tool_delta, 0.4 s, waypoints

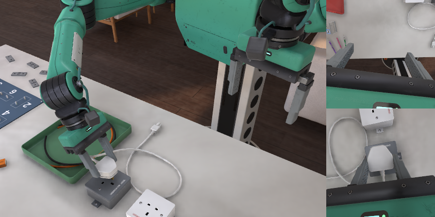R -150 571 502, 38 89 -26, -57 0 -82, 49. L 176 329 440, 0 100 0, -70 0 72, 110. Camera 668, 0 62 79, 100 1 0

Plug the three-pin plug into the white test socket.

R556496509488500524490 L503499502500500500500
